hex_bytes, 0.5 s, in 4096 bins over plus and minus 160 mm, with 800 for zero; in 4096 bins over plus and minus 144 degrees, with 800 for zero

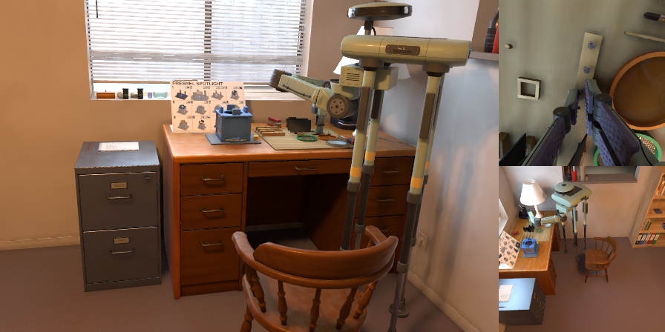R 412 544 2406, 0 100 0, 41 0 -91, 8. Base. Camera 576, 1 31 95, 100 -5 0

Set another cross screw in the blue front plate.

7DB8377158008007F2FFF800800800
